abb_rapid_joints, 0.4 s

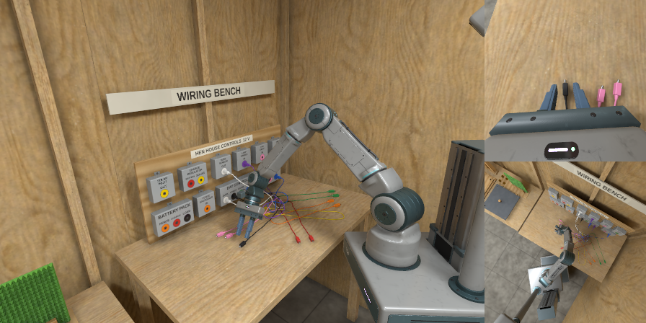R joints 54 46 28 105 25 38 -114, 550 -164 51, 29 49 -82, 87 -49 1, 31. Torso joints 518. Base. Camera 445 765 658, 9 -95 -31, -100 -8 -5
MoveAbsJ [53.8,45.7,28.3,104.7,24.6,37.6,-113.9], vmax, fine, tool0;
g_MoveTo 30.7;
Set_torso [518.4];
Set_base [0.0,0.0,0.0];

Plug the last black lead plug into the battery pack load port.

MoveAbsJ [54.2,47.0,28.5,104.9,25.2,36.2,-114.2], vmax, fine, tool0;
